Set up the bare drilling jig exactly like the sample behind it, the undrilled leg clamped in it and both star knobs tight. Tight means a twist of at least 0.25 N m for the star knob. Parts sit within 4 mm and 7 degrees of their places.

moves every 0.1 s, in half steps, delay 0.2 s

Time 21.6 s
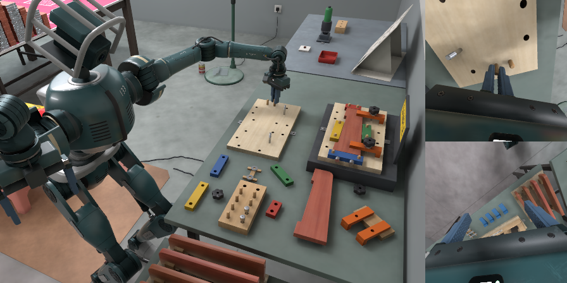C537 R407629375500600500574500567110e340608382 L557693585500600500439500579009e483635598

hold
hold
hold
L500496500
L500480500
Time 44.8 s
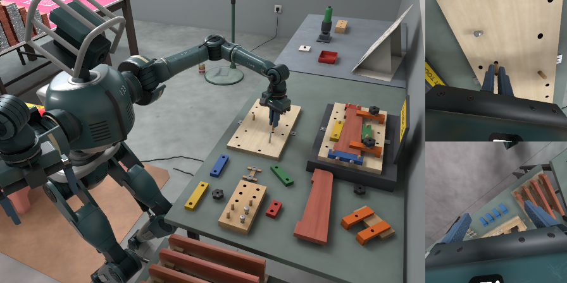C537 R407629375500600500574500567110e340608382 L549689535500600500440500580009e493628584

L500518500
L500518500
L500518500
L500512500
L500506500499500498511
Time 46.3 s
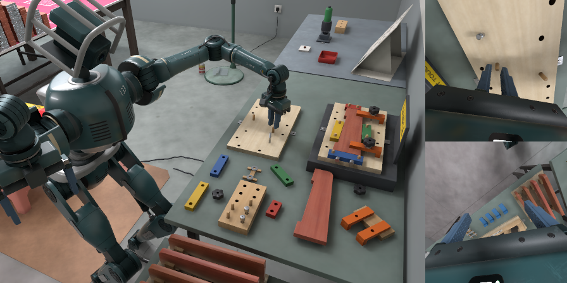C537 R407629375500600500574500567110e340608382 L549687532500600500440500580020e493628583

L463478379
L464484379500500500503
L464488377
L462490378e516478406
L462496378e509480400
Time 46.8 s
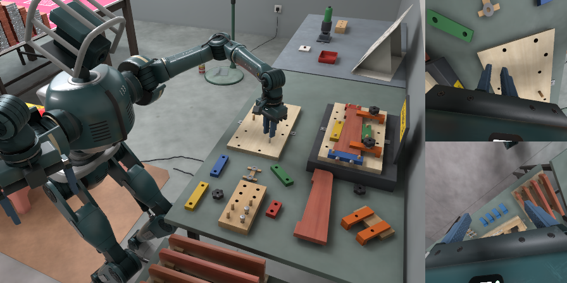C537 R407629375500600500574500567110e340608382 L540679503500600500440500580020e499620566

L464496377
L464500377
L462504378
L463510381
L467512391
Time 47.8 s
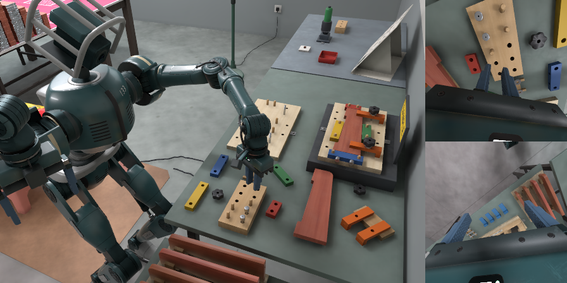C537 R407629375500600500574500567110e340608382 L521681441500600500440500580023e496622511

hold
L501500502
hold
L500502500
L500510500
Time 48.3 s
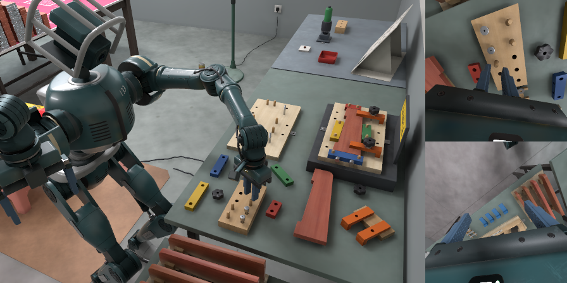C537 R407629375500600500574500567110e340608382 L520685437501600500439500579023e494624507

L500520500499500503500
L500522500
L500520500
L500522500
L500526500500500500477
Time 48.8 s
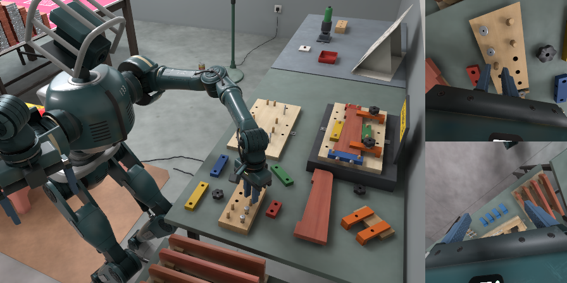C537 R407629375500600500574500567110e340608382 L520689437500600500439500579023e495626507

L500518500
hold
hold
L500496500
L500480500
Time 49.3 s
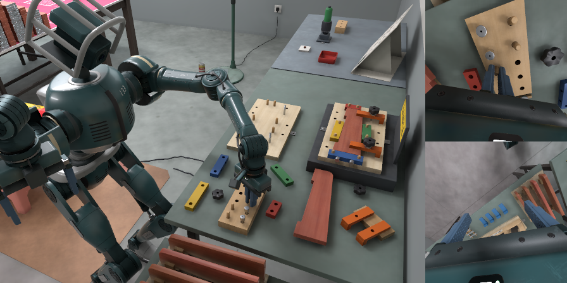C537 R407629375500600500574500567110e340608382 L520693437500600500439500579009e495629507

L500462506e500474504
L502460529e508464533
L502466557
L504476588
L504482612
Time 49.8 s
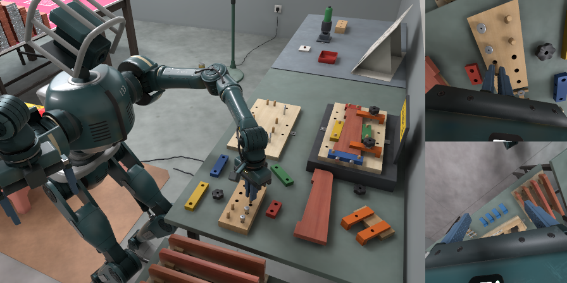C537 R407629375500600500574500567110e340608382 L520687440500600500439500579009e496624510

L503488625
L503490627
L503494627
L504498629e491498621
L504500629503502501500e482504616
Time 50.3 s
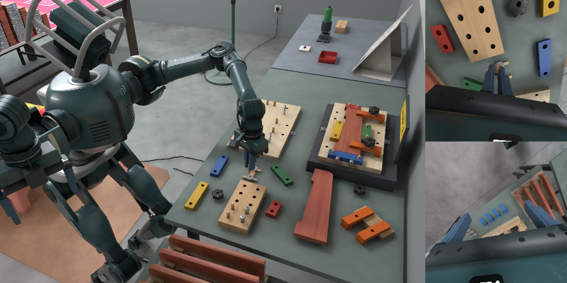C537 R407629375500600500574500567110e340608382 L521682469500600499439501579009e502617542

L505500626e474516617
L505504626e466524613
L505506626e458528608
L504508623
L504510616
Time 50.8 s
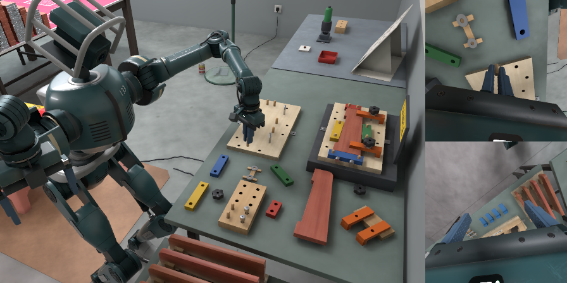C537 R407629375500600500574500567110e340608382 L522682504500600499440501580009e496620575

L504514599
L505516580
L505520558
L502522538
L499516520
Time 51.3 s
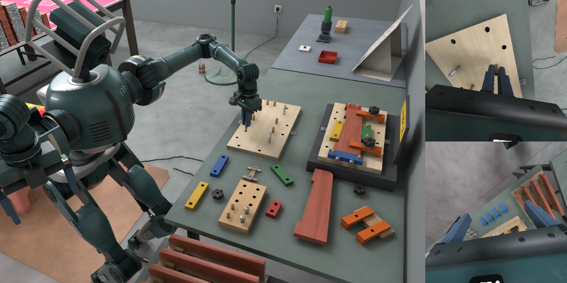C537 R407629375500600500574500567110e340608382 L522685533500600499440500580009e483631597

L500506506
hold
hold
L500506500
L500512500499500498500
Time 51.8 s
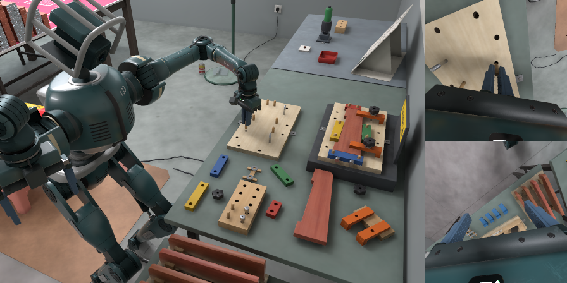C537 R407629375500600500574500567110e340608382 L523689538500600500440500580009e481634600

L501516502
L500518500
L500518500
L500516500
L500512500
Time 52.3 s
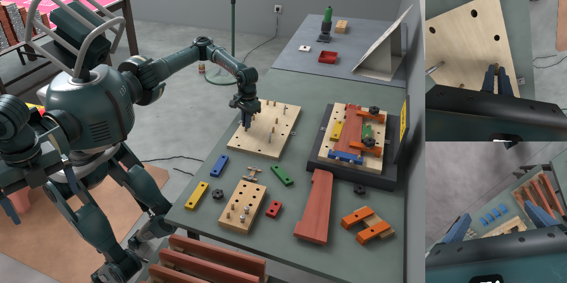C537 R407629375500600500574500567110e340608382 L523692538500600500440500580009e481635600

L500506500500500500511
hold
hold
hold
L500498500
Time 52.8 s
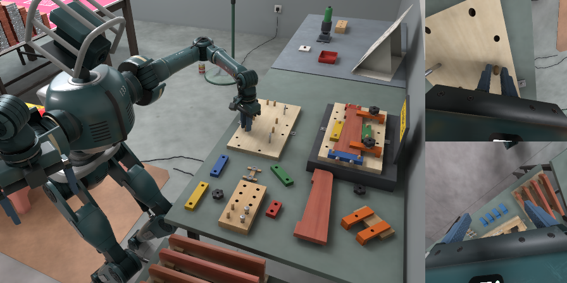C537 R407629375500600500574500567110e340608382 L523695538500600500440500580020e481635600

L500482500
L499464496
L497460480
L494464457
L489470427e538460453
L484478401e547446433
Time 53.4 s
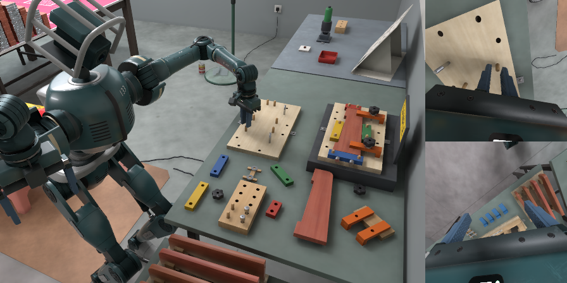C537 R407629375500600500574500567110e340608382 L522687535500600500440501580020e481634599

L481482388
L481486383500500500503
L481490383
L480492381
L480494381e528470393
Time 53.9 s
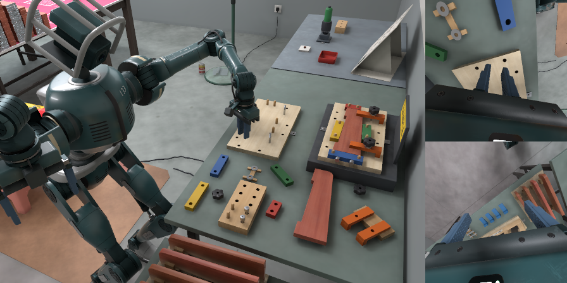C537 R407629375500600500574500567110e340608382 L518682507501600501440500580023e494622580

L480496381e520474390
L480496381e513484388
L482498380e505494389
L483500382e498500387
L481502383e490504388
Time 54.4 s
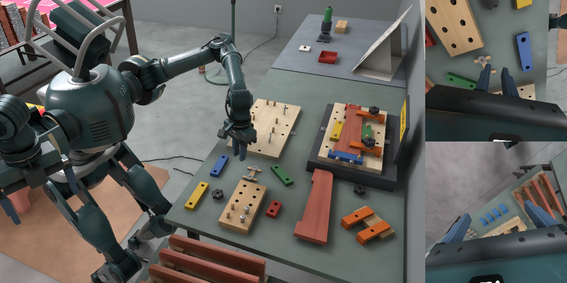C537 R407629375500600500574500567110e340608382 L512680474500600501440500580023e501615550

L481504389
L484506397
L488508413
L491512431
L496518450
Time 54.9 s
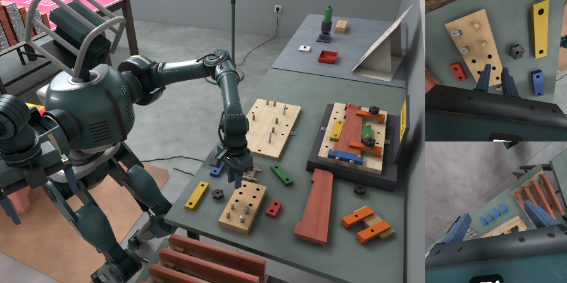C537 R407629375500600500574500567110e340608382 L507681443500600501440499580023e497617519

L498520467
L500514483
L500504496
hold
hold
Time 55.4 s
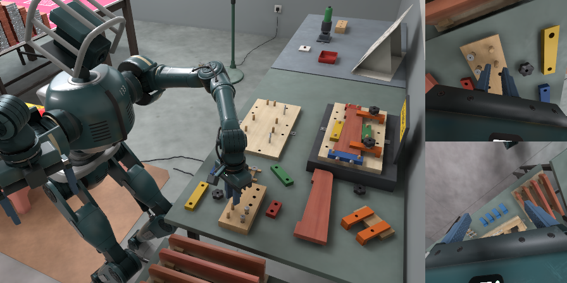C537 R407629375500600500574500567110e340608382 L506685433500600500440500580023e493622506

hold
hold
L500510500
L501520502
L501522502
L500518500
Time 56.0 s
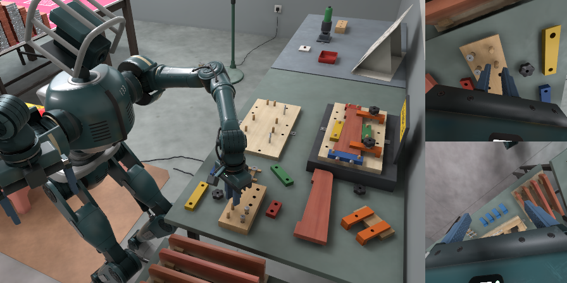C537 R407629375500600500574500567110e340608382 L506687433500600500440500580023e493622506

L500522500498500501500
L500526500498500501477
L500518500
hold
hold
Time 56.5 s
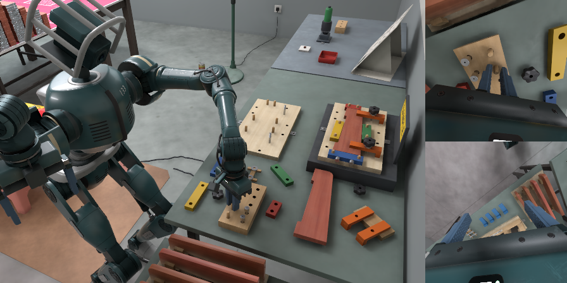C537 R407629375500600500574500567110e340608382 L506693433500600499440500580013e494625507

L500498500
L500482500
L501464504
L503460525
L507466551
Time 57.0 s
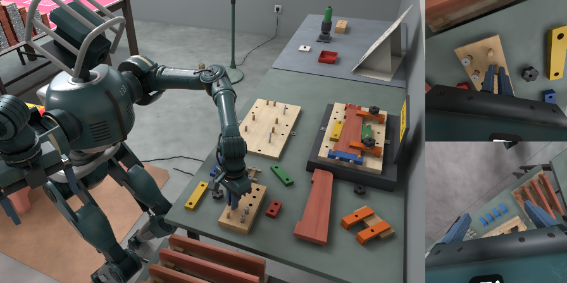C537 R407629375500600500574500567110e340608382 L506690433500600499440501580009e494625507

L512472581e524464579
L512480605
L513486617
L514492621
L512496622503498501500
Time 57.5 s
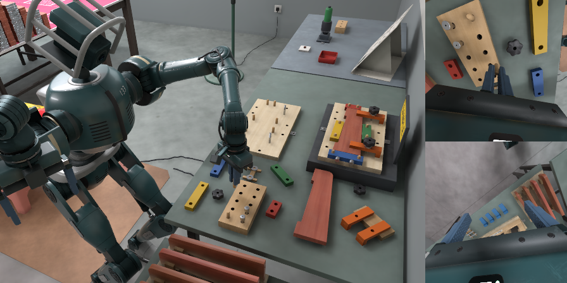C537 R407629375500600500574500567110e340608382 L508683453501600499440501580009e499616524

L512500622
L514502621503500501500e490504615
L514506621e483510612
L514508615e477518607
L513512606
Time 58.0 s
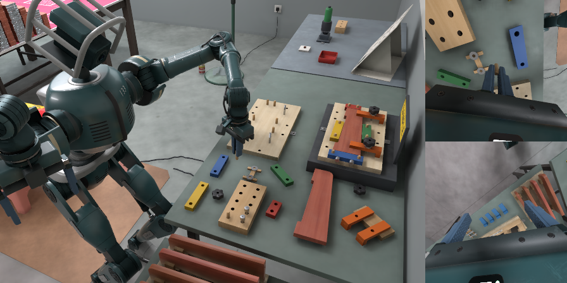C537 R407629375500600500574500567110e340608382 L512682486500600499439501580009e500616557

L511514590
L509516574
L507520551
L504524533
L502516516
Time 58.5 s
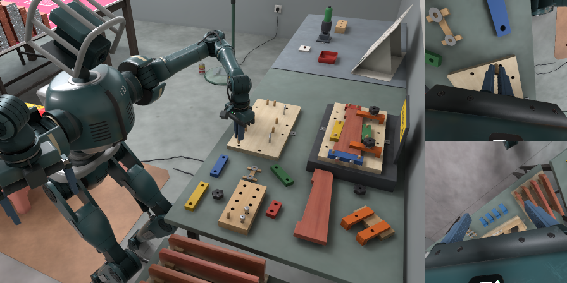C537 R407629375500600500574500567110e340608382 L514686511500600499439500579009e493623582

hold
hold
hold
L498508501
L498514501
L498518501
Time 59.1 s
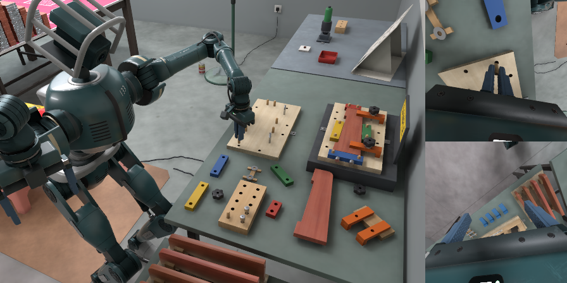C537 R407629375500600500574500567110e340608382 L515688514500600500439500580009e492625585

L500518500
L500518500
L500516500
L500512500
L500506500500500500511
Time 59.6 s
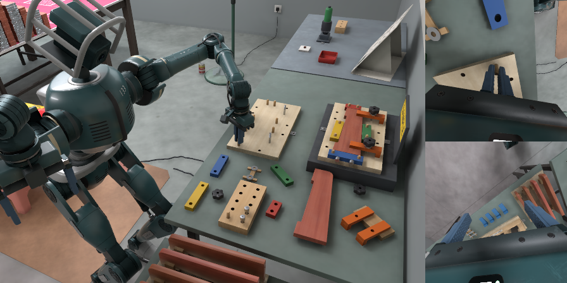C537 R407629375500600500574500567110e340608382 L514693514500600500439500580009e492627585

L500502500
hold
hold
L500496500
L500482500
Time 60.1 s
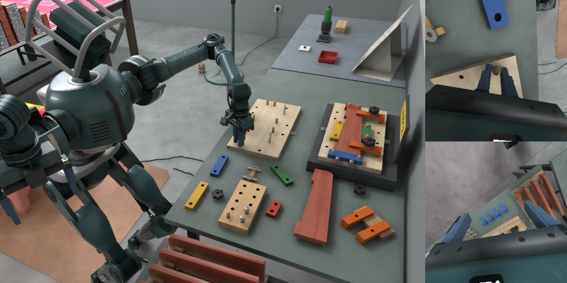C537 R407629375500600500574500567110e340608382 L514695514500600500439500579020e492627585

L500466496
L497460482e504476483
L494462462
L491468431
L487476404
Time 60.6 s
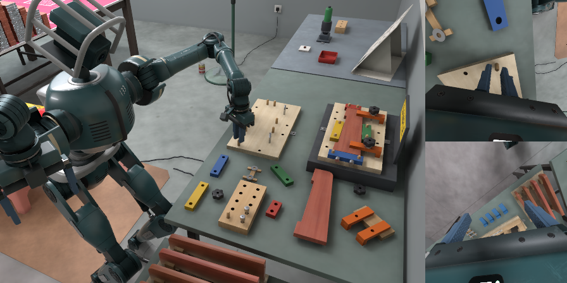C537 R407629375500600500574500567110e340608382 L514689513500600500439500580020e492624584

L485482388
L484486384500500500503e524470390
L484490384e515474387
L484492384
L484494384
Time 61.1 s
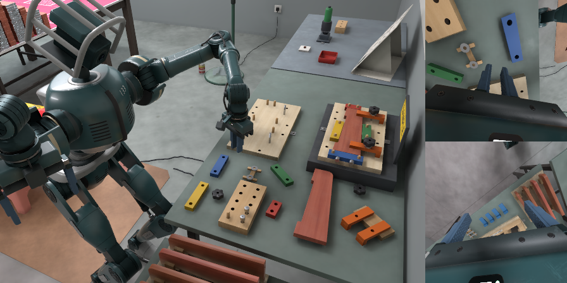C537 R407629375500600500574500567110e340608382 L511682487500600501439500580021e500616560

L484496384
L486498384
L486500385
L487504392
L488508400e465516402
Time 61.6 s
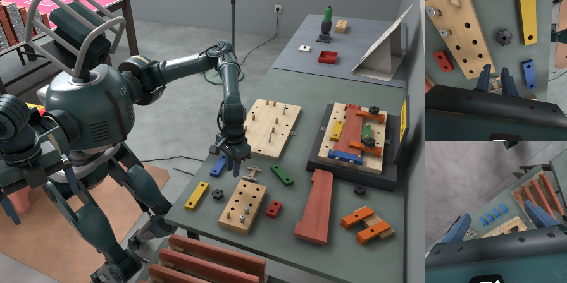C537 R407629375500600500574500567110e340608382 L506680455500600501439499579023e499615528

L489510416
L493512432
L497518452
L499522468
L501514485
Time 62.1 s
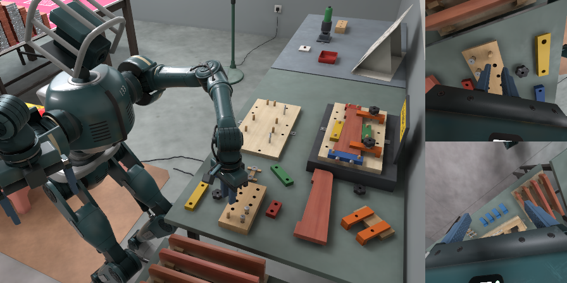C537 R407629375500600500574500567110e340608382 L503682429499600501439499579023e490621502

hold
hold
hold
L500500500
L500502500
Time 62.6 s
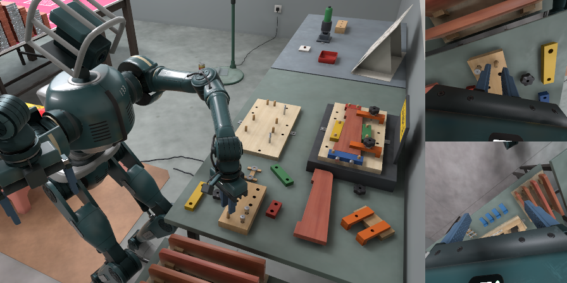C537 R407629375500600500574500567110e340608382 L503685425500600500439500579023e488623498

L500510500
L501520502499500498500
L501522502
L500520500
L497522499
L497526499500500500477
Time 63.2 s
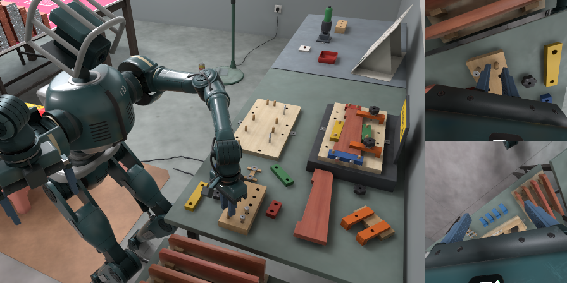C537 R407629375500600500574500567110e340608382 L503689425501600500439501579023e489625498

L500518500
hold
hold
hold
hold
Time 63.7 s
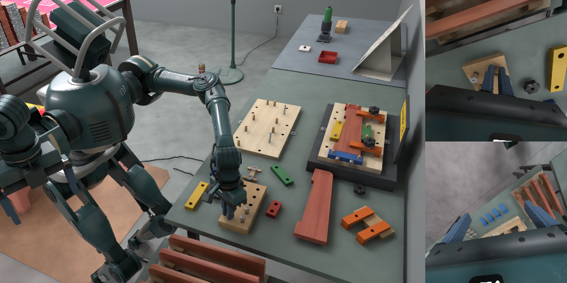C537 R407629375500600500574500567110e340608382 L503693425501600500439501579009e489627498

L500496500
L500480500
L501462504
L510460526
L521464554
L535474585
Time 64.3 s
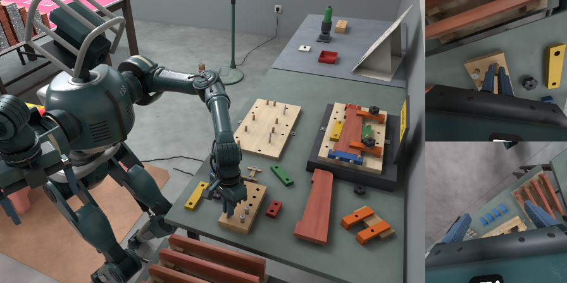C537 R407629375500600500574500567110e340608382 L503689425501600500439501579009e489625499

L541482607e542470604
L544488616e536476611
L545492618e528486612
L547496619e520494610
L547498619e512498609
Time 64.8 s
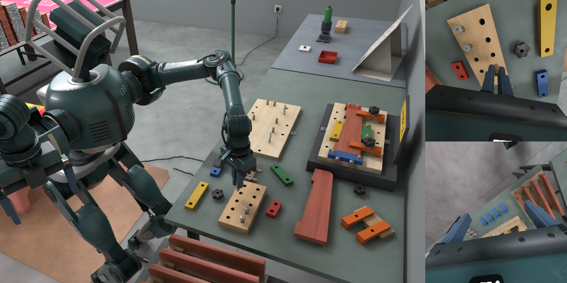C537 R407629375500600500574500567110e340608382 L512682449501600499439501579009e499617523

L546502620e504504606
L545504618e498510601
L543506612501500502500e491510595
L540510605
L534514590
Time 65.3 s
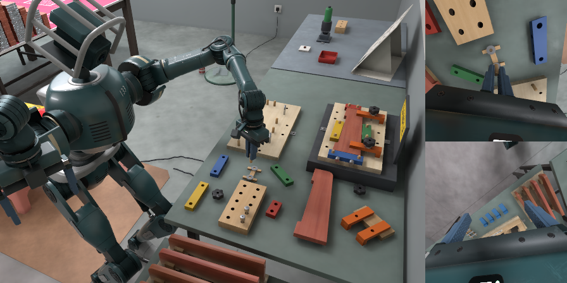C537 R407629375500600500574500567110e340608382 L524682482501600499439501579009e501617553

L528516573
L522520552
L513524534
L506516517
hold
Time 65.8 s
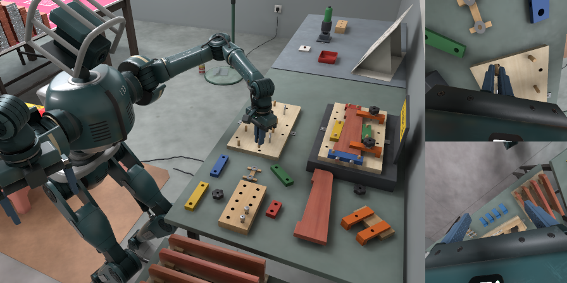C537 R407629375500600500574500567110e340608382 L533686504500600499439501580009e498622571

L500500500
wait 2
L500506500
L499514498502500499500
L499518498
L499518498
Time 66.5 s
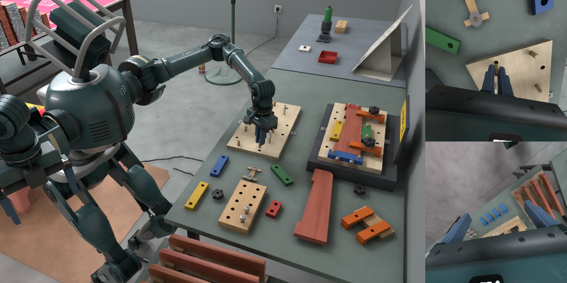C537 R407629375500600500574500567110e340608382 L533689506500600499439501579009e498623572

L502518499
L500516500
L500512500
L500506500500500500511
L500502500
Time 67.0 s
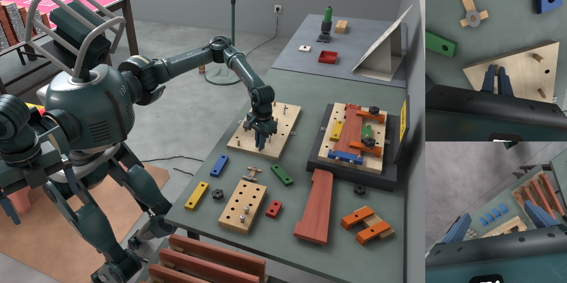C537 R407629375500600500574500567110e340608382 L533694506500600500439500579009e499625571

hold
hold
L500496500
L500482500
L499466498
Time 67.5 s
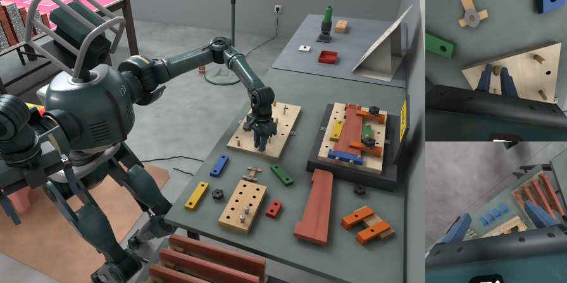C537 R407629375500600500574500567110e340608382 L533695506500600501439500579020e499625571

L489460487500496500500
L472464472500492500500e499478487
L450474448500486500500e504474471
L432486429500480500525e507476457
L420494419500478500500e509478445
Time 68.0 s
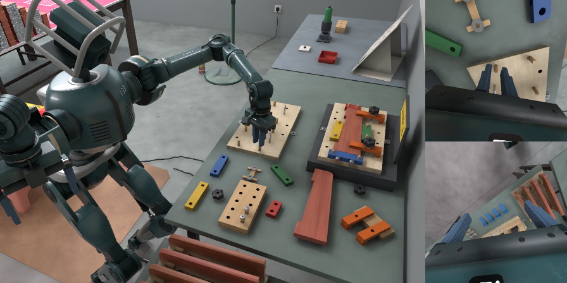C537 R407629375500600500574500567110e340608382 L530687503500600500437500578020e498622570

L417498416500478500500e510480436
L419502415500476500500e508480426
L417506416499476503500e504482421
L416510414499476503500
L419512415500476500500
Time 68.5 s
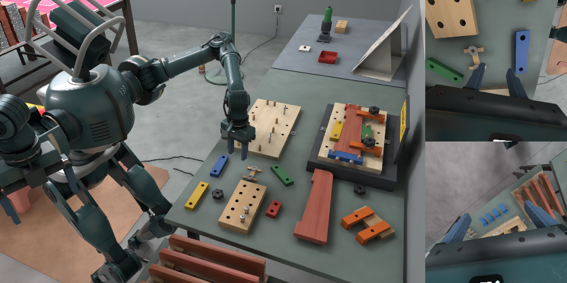C537 R407629375500600500574500567110e340608382 L510685481501600501422500563045e501615554

L423514420498478501500
L430516428498480501500
L440518439498484501500e483494427
L451520450500486500500e484498440
L468522465500490500500
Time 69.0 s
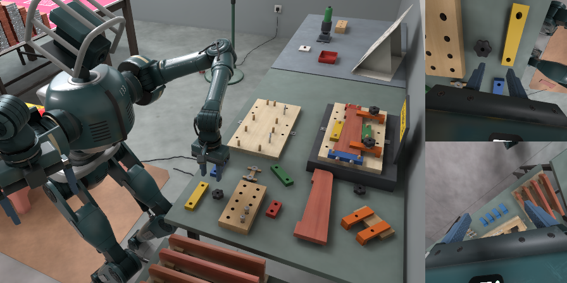C537 R407629375500600500574500567110e340608382 L488688459500600501411500545045e499613530

L479524478498494501500
L489516489
hold
hold
hold
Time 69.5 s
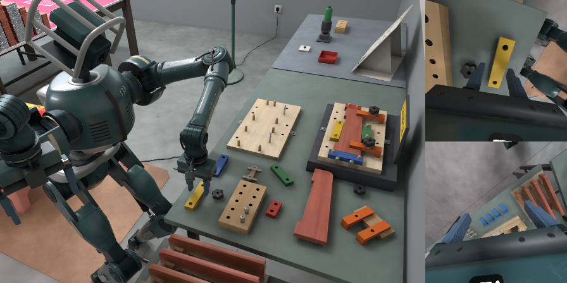C537 R407629375500600500574500567110e340608382 L479694450500600500407500537045e497615519

L497506503
L493510505500502500500
L493512505
L493510505
L497514503
L501516502
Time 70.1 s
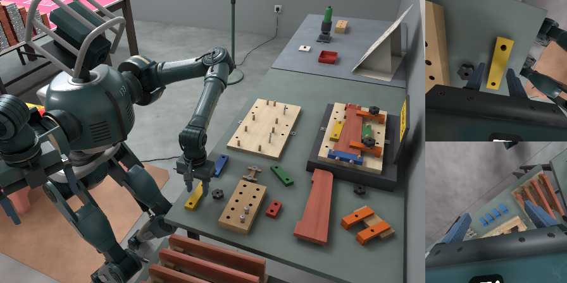C537 R407629375500600500574500567110e340608382 L478695451500600500408500538045e497615519

L500520500
L499520498500500500460
L500512500500500500460
L500502500500500500460
hold
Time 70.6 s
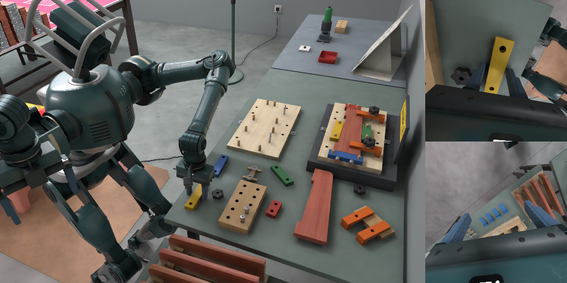C537 R407629375500600500574500567110e340608382 L478700451500600500408500538041e497617518

L500500500
hold
L501496502
L505480509
L513464523
L527456554
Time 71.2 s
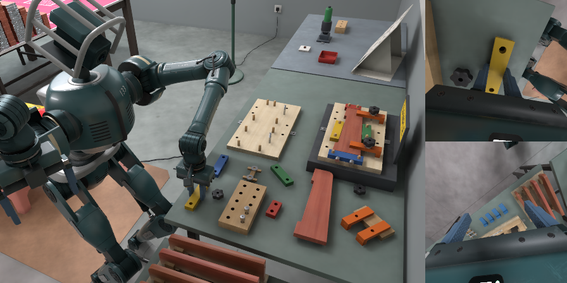C537 R407629375500600500574500567110e340608382 L478700452500600500408500538029e497618518

L543458584500502500500e514474598
L554466602e510480616
L556472607
L557478611
L557482611
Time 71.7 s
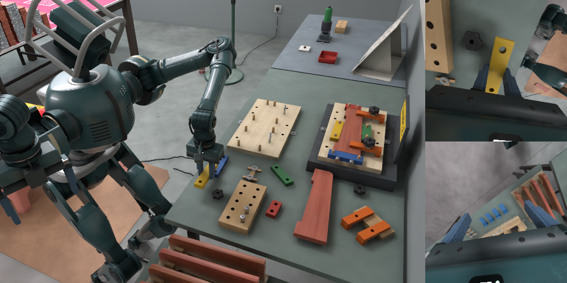C537 R407629375500600500574500567110e340608382 L487690469500600499408500539029e500612539

L558484613502502499500e479518619
L558486613e471522614
L558488613e464532608
L558492613e461550600
L560494612502502499500e458558591
